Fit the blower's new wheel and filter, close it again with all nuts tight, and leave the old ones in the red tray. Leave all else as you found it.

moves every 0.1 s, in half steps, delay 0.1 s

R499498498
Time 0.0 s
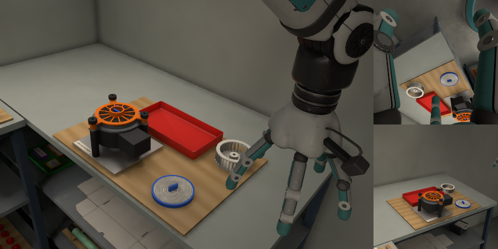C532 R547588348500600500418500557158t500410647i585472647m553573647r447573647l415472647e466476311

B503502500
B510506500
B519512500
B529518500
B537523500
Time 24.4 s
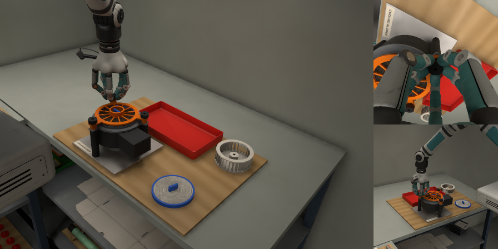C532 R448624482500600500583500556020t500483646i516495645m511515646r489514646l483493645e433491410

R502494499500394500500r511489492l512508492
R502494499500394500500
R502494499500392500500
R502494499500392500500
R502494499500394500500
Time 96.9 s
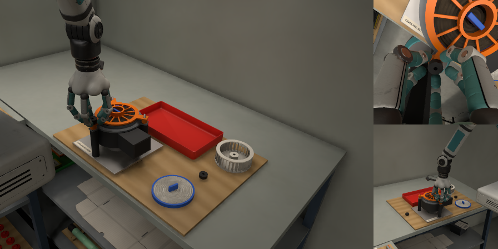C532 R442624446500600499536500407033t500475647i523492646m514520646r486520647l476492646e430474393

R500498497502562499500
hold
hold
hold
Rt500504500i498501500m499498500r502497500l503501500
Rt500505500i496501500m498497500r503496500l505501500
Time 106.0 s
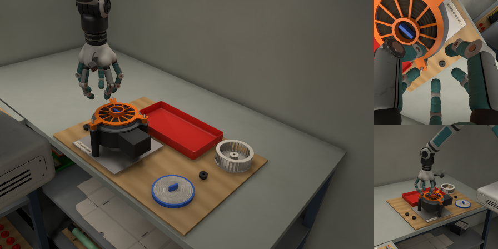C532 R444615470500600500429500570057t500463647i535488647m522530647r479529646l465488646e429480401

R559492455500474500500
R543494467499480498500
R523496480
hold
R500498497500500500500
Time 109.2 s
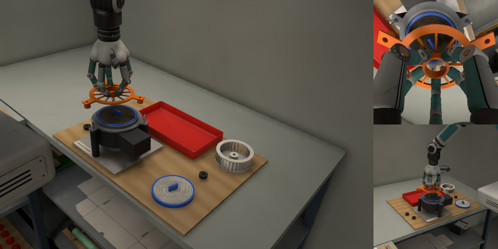C532 R450609466500600500417500556038t500473646i526492646m516522645r484522646l475492646e432476395

R419502572
R415504577
R414506578
R414510575
R416518574
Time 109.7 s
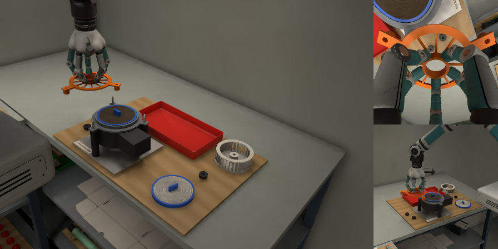C532 R429611487500600499417501556038t500473646i526492646m516522645r484522646l475492646e423485406

R420536570
R427554566
R435572560i483504492
R442582552
R448592544
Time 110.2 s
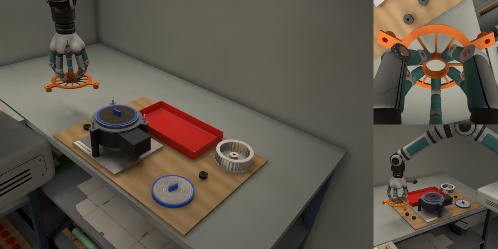C532 R408623506500600499417501556038t500473646i526492646m516522645r484522646l475492646e413505420

R458594537
R474590522
R487580510
R497564502
R500548497
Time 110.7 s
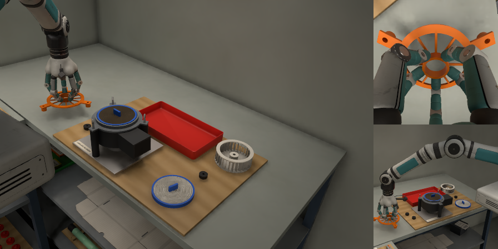C532 R398649515500600499417501556038t500473646i526492646m516521645r484522646l475492646e408534429

R502524496
hold
R502496499
hold
hold
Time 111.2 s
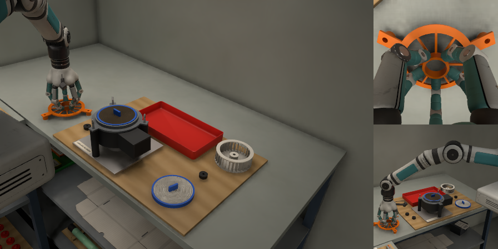C532 R398654515500600500417500556038t500473646i526492646m516522645r484522646l475492646e408536429

Rt500509496i487502495m493491495r507489495l512505494
Rt500503499i496501499m497497499r502496499l504502499
Rt500499500i501500500m500501500r500501500l499500500
hold
Rm500500499r500500499
Rt500499500i500500499m500500499r500500499l499500500
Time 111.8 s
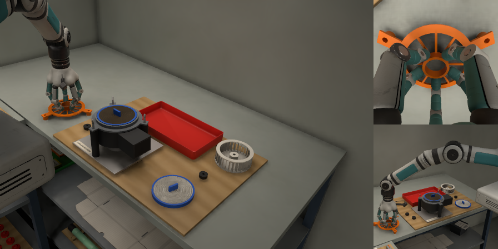C532 R398654515500600500417500556042t500471646i528492646m517523646r483524646l473491646e408536429

Rt500497500i502499500m502502500r498502500l497499500
Rt500492500i507497500m505506500r495506500l492497500
Rm505506501
Rm503504501r497504501
hold
Rm500501500
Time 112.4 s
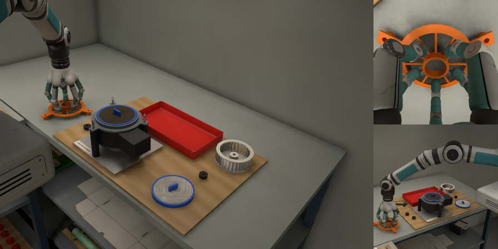C532 R398654515500600500417500556057t500463646i534489646m522529646r479530647l465488646e408536429

R500494497m500501500
R500482497
R502466496i501500500
R507446490
R515430481
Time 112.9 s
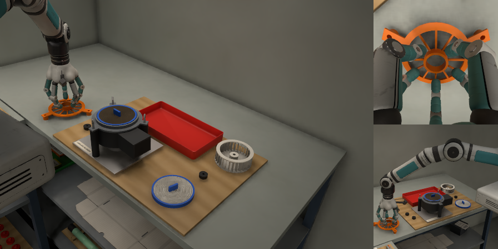C532 R398650515500600500417500556058t500463646i535489646m521530646r478530647l465488646e408533429

R533420467
R549418452500502500500
R560420444
R564424439
R567430436499502498500
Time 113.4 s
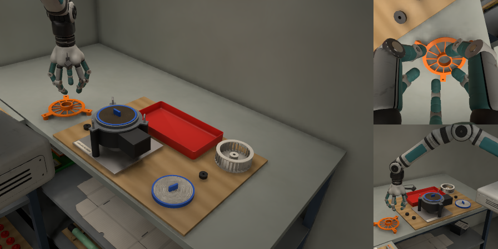C532 R411627503500600501418500557058t500463646i535489646m521530646r478530647l465488646e415503420

R569436435
R572448430498502501500
R579464425498504501500
R582480423
R584490421499502498500
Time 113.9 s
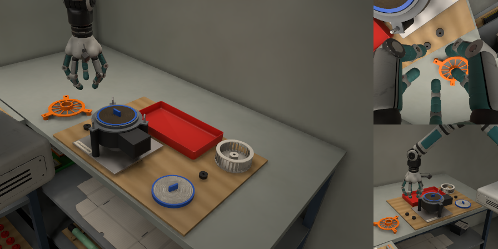C532 R432615484500600501419499559058t500463646i535489646m521530646r478530647l465488646e424486407

R584494421
R580494424499502498500
R571494431
R561496441500502500500
R548496454500502500500
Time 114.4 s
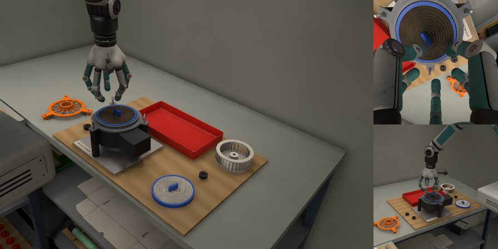C532 R450614467500600500420500560058t500463646i535489646m521530646r478530647l465488646e432479398

R536496465
R520498480
R507498492
hold
hold
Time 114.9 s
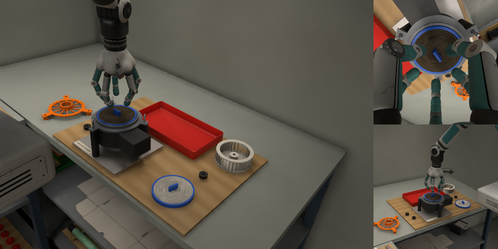C532 R457614461500600500420500560058t500463646i535489646m521530646r478530647l465488646e435477395

R500514497t500503500i497501500m498497500r502497500l503501500
R500528497t500506500i494502500m496495500r503495500l506502500
R500536497t500504500i491503500m497496500l509503500
R500534497t500504500i496501500m497496500r503495500l504502500
R500532497t500504500i496501500m497496500r503495500l504502500
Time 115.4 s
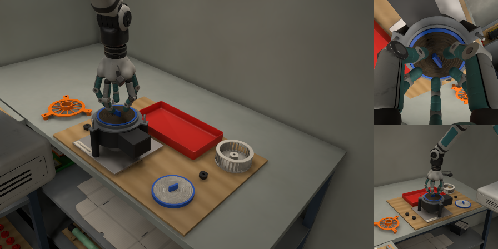C532 R457622461500600500420500561047t500469646i528491646m518525647r482525647l472491646e437480399

R500528497t500504500i497501500
R500518497t500503499i495502498m497496498r503496498l506502498
Rt500501500i499500500m500499500r501499500l501500500
Rt500502499i497501499m498497499r503497498l503501499
Rt500506498i492503497m494492497r506492496l508502497
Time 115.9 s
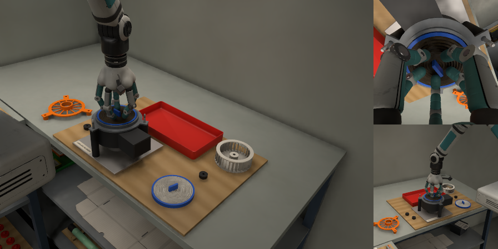C532 R457626461500600500420500561037t500473646i525492646m516522646r484521646l475492646e437482401

Rt500501501i499500501m499499501r500500501l501500501
Rt500502502i499500502m499499502r500499502l501500502
Rt500502501i500500502m500499502r500500502l501500502
Rt500505500i497501500m498497500r502497500l504501500
Rt500505500i495502500m497495500r503496500l505502500
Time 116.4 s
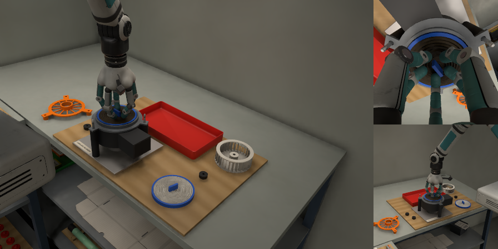C532 R457626461500600500420500561028t500477647i522493647m513518647r487518646l479493647e437482401

Rt500505500m497496500l505502500
Rt500505500i496501500m497496500r503497500l505502500
Rt500505500i495501500m497495500r503496500l505502500
Rt500505500i495501500m498497500r502498500l505502500
Rt500500499i495502500m499500499r500501500l505502500
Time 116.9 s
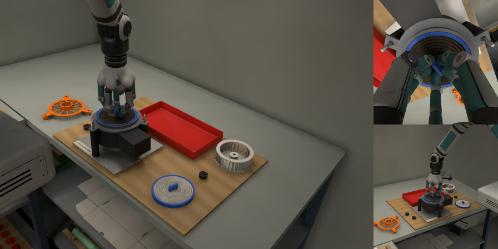C532 R457626461500600500420500561016t500484647i515495647m510512648r490513647l486496647e437482401

Rt500499500i495502500l506502500
Rt500499500i495502500l506502500
Ri494502500l507502502
Rt500502499i496501499m498499499r502498499l505501500
Rt500506497i492502494m494493496r505493496l508502493
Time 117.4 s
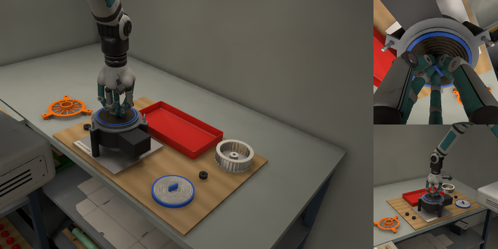C532 R457625461500600500420500561017t500484647i511497649m510513647r490514647l492498650e437482401

Rt500509495i486504490m491489493r508489493l514504488
Rt500510494i483505488m490487490r509488491l517505486
Ri484504490m490489492r509490493
Rt500507496i485504490l515504489
Rr508491494l515504490
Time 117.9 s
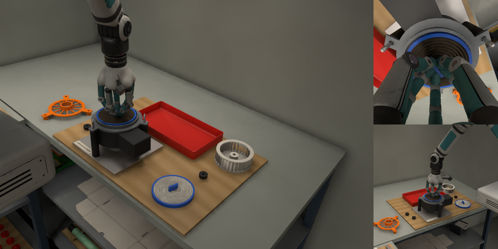C532 R457626461500600500420500561010t500488645i509498646m509510646r491510645l493498647e437482401

R500494497
R500474497i486504491
R502452499
R509448508
R519456518500502500500
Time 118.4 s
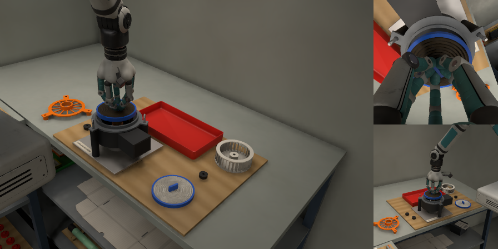C532 R457619461500600500420500561010t500488645i509498646m509510646r491510645l492498647e436480398

R537470539
R552482558500504500500t500507496i486503491r509492493l515503490
R564490574500504500500
R570494582500504500500
R571496584500504500500
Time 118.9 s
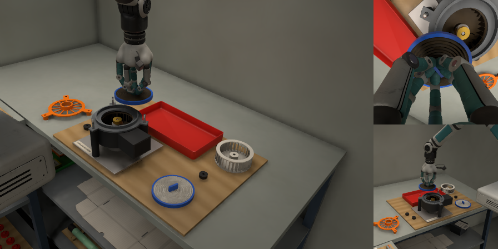C532 R470614477500600500422500563010t500488645i509497646m509510646r491510645l492498647e441484402

R569500581500504500500
R558512566502504499500
R546526551502504499500m490491492l514503491
R532548536502504499500
R523568523502504499500
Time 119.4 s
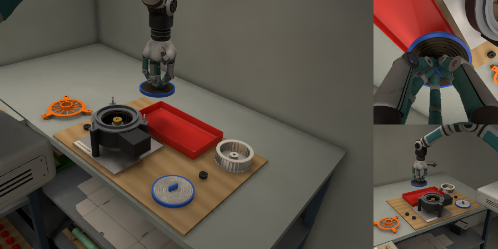C532 R486620496500600499425501566009t500488645i509497646m509510645r491510645l492498647e450507415

R512582513502504499500
R508582507503504500500
R504568502
R503548500502502499500
R502524499i485502491m489491492r510492493l514502492
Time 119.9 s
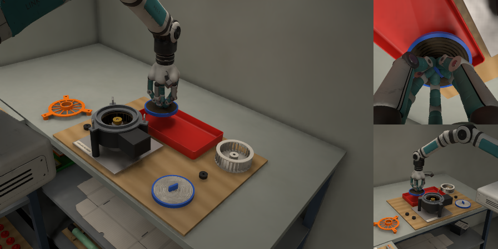C532 R488639499500600499427500568009t500488645i509497646m509510645r491510645l492498647e453522420

hold
hold
hold
R500514497
R503532498
R503542498
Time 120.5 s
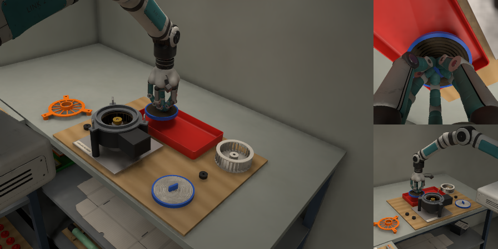C532 R488643499500600500427500568009t500488645i509497646m509510645r491510645l492498647e453526420

R503540498
R503532498
R503522498
R503508498
Rt499508495i486502491l513501492
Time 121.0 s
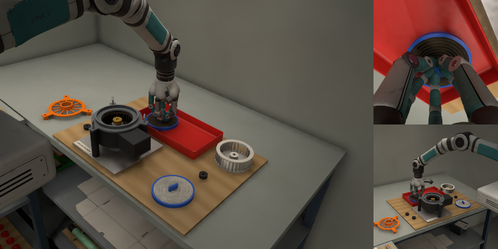C532 R489652499500600500427500568009t500488645i509497646m509510645r491510645l492498647e454532421

hold
hold
Rt500504498i492501496m494495496r505496497l507500496
Rt500500501i500500501m500499500r501500500l500500501
Rt500499500i501500500m500501500r500501500l499500500
Rm500501500r500501500
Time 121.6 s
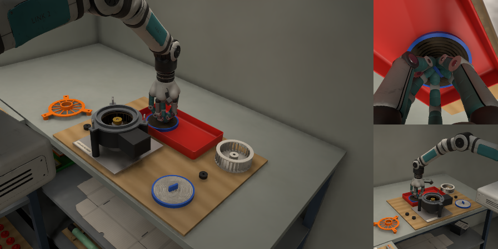C532 R489652499500600500427500568012t500487646i510497647m510510646r490510645l491497648e454532421

Rt500499499i500500499m500501499l499500499
Ri501499499r500501499
Rt500495500i505498499m502504499r498504499l496499499
R500494497t500491501i511496500m505509500r495509501l490497500
R500468497t500488502i514496501m507512501r492513502l484495500
R500442497t500487501i514496500m507511501r492512501l484495500
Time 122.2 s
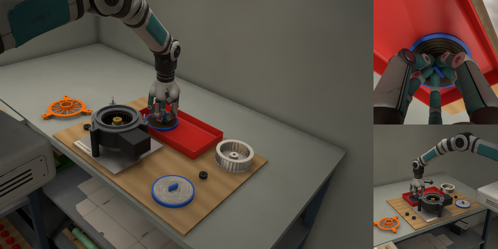C532 R489652499500600500427500568022t500481645i515495646m512515645r488515645l487496647e454532421

R500434497500504500500t500487501i513496501m507510501r493511501l485495500
R499440496500510500500t500488500i512496500m506509500r494510500l487496500
R498444497500518500500t500488500i512496500m506510500r494510500l488496500
R498448497500524500500t500489500i511496500m507510500r493509500l489496500
R499450496500526500500t500489500i511496500m507510500r493509500l489496500
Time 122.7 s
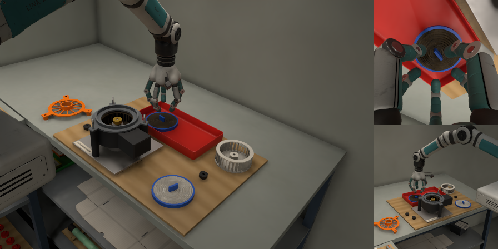C532 R489635499501600500434500575064t500459647i536488646m523532646r476533646l464488647e453519419

R498450494500526500500t500489500i511496500m507509500r493509500l489496500
R497450492500526500500t500489500i511496500m507509500r493510500l489496500
R496452491500526503500t500489500i511497500m507509500r493510500l489496500
R492454486501526502500t500489500i511497500m507510500r493510500l488496500
R486458478500528500500t500489500i511497500m507510500r493510500l488497500
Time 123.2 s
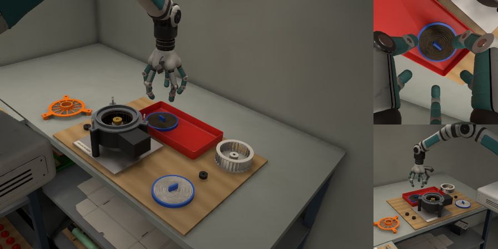C532 R488624498500600500452500588096t500444647i551483647m532544646r467546647l449483647e451511416

R477464473500528500500t500489500i511496500m507510500r493509500l489497500
R473474468500526500500t500489500i511496500m507509500r493509500l489497500
R471484465500526500500t500489500i511496500m507509500r493509500l489496500
R471490462498526501500t500489500i511496500m507509500r493509500l489496500
R470494460498526501500t500493500m504506500r496506500
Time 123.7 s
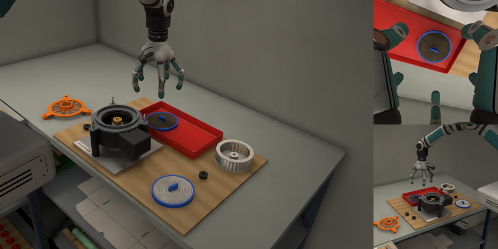C532 R481616490500600500479500598136t500424647i570477647m544561647r455562647l430477647e447497410

R468498461500528500500t500498500r499502500
R467498463500528500500
R468498461500526500500
R470498460500526500500
R470498460500526500500
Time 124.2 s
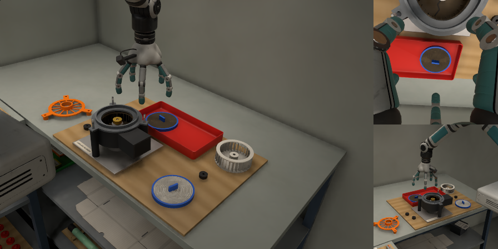C532 R473616481501600500502500600144t500420647i575475647m547565647r453565647l425475647e443490406

R468496461501526502500
R468498461500526503500
R468498461498528501500
R469498463500528500500
R469498463500526500500
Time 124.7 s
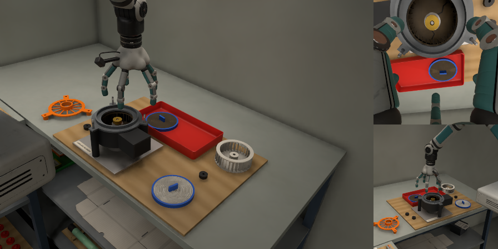C532 R463616471500600500530500595144t500420647i575475647m547565647r453565647l424475647e438482400

R468502461500524500500
R469504463500520500500
R474506469500514500500
R485504481498508501500
R496502491
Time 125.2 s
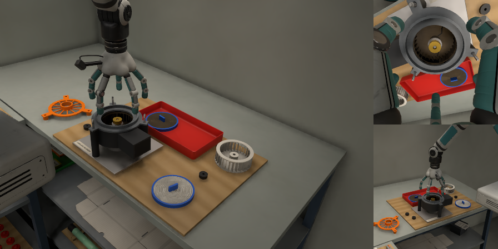C532 R456617463501600500546500589144t500420647i575475647m547565647r453565647l424475647e435478397

hold
hold
R500522497
R500548497
R500554497
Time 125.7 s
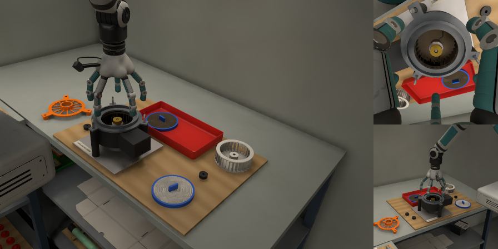C532 R455621462500600499547501588144t500420647i575475647m547565647r453565647l424475647e436481400

R499542498
R499522496
R500506497
hold
R500498497
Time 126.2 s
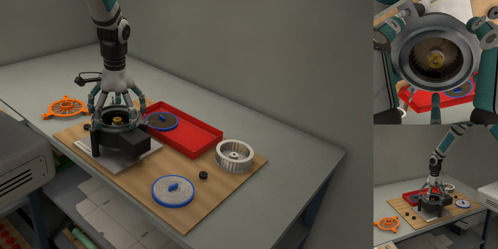C532 R455629462500600499547501588144t500420647i575475647m547565647r453565647l424475647e437485403

Rt500502500i500501500m499499500r500499500
Rt500506500i496502500m497496500r502496500l504501500
Rt500509500i493503500m495493500r504494500l507502500
Rt500510500i490503500m494492500r506492500l509503500
Rt500508500i490503500m494491500r507492500l510503500
Rt500505500i496501500m497496500r503497500l503501500
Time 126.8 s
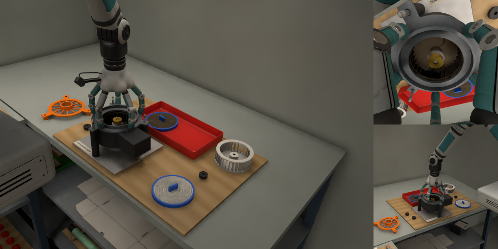C532 R455629462500600499547501588125t500430647i567479647m541557647r458557647l433478647e437485403

Rt500495500
Rt500501501i490503501m493491501r506491501l509503501
Rt500508501i482506500m489484500r511485500l518506500
Rt500511501i479507500m487482500r513483500l521507500
R500494497
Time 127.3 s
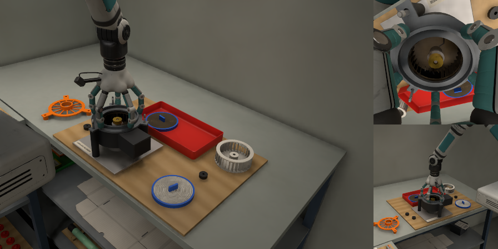C532 R455629462500600499547501588122t500430647i565478647m540555647r459555647l434478647e437485403

R500478497
R499458496l520508500
R499442496
R499436498
R490444507500504500500
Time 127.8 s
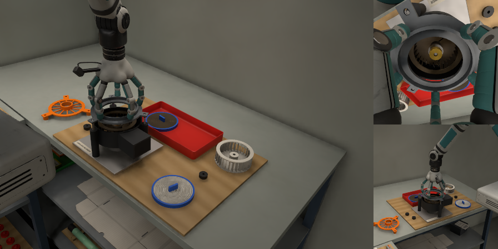C532 R455618462500600500547500588122t500430648i565478647m540555647r459555647l434478647e435479397

R479458519500510500500
R461474535500518500500
R446488548500526500500
R432498562500532500500i480509500m487484500
R420504570501532502500
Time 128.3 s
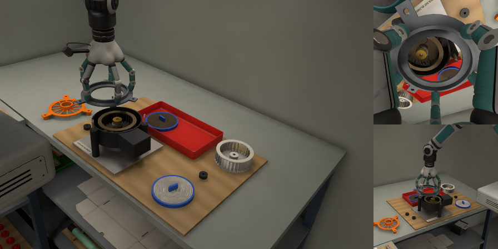C532 R443612473500600499563500577122t500430648i565478647m540555647r459555647l434478647e429480400

R414506575501532502500
R412506577503532500500
R415508577503532500500
R417516576501532502500
R420534570500532500500
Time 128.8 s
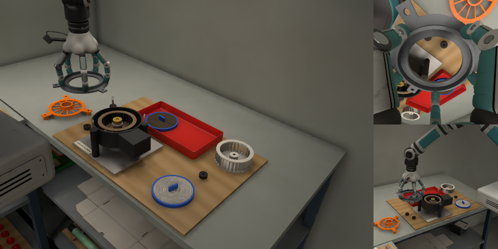C532 R420615495500600499584500555122t500430648i565478647m540555647r459555647l434478647e419492412

R426554564500532500500
R435570557503532500500
R445578550503532500500
R454576542503532500500
R461568535503532500500
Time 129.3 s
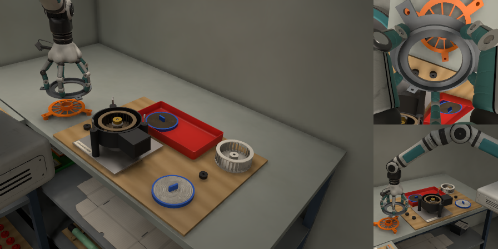C532 R404632509500600499595500530122t500430648i565478647m540555647r459555647l434478647e412511423

R471554525503526500500
R482540516503518500500
R492520506
R497504500501502502500
hold
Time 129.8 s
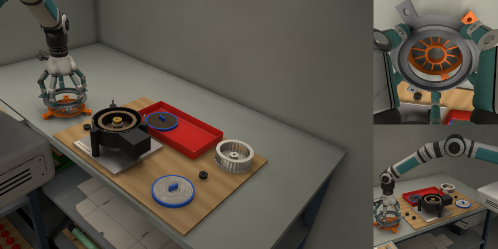C532 R398644515500600500599500513122t500430648i565478647m540555647r459555647l434478647e408528428

hold
R502518499
R502538499
R502542499
R502528499
